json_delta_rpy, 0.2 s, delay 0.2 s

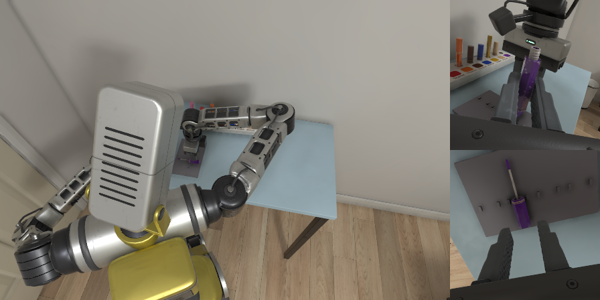R 367 -215 69, 0 0 -100, 85 -52 0, 30. L 385 -93 149, -2 -100 0, -100 2 1, 15. Base. Camera -216 -89 999, 50 -22 -84, -35 -94 3

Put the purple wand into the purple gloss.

{"right": {"position": {"x": 0.4, "y": -0.2, "z": -20.0}}, "left": {"grip": 0.00}}
